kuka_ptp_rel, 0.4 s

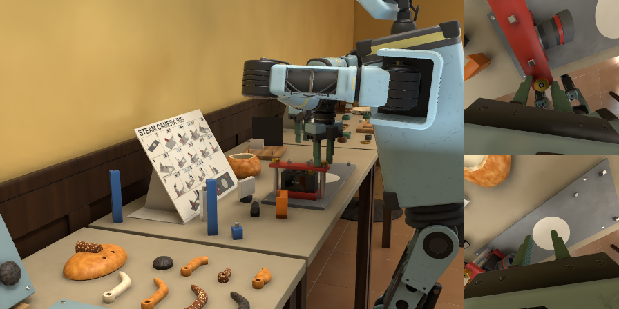R joints 109 55 -105 120 89 -80 84, 393 -249 1000, 1 1 -100, -35 -94 -1, 37. L joints 106 11 -102 125 86 -78 81, 255 -2 984, 0 0 -100, -55 -83 0, 39. Torso joints 499. Base. Camera -127 1586 1376, 39 -89 -22, -92 -39 -2

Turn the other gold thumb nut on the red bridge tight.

R: PTP_REL {A1 0.21, A2 0.09, A3 0.11, A4 0.16, A5 0.05, A6 -0.12, A7 0.07}
L: PTP_REL {A1 -0.98, A2 0.31, A3 1.01, A4 0.18, A5 -0.55, A6 -1.22, A7 48.54}
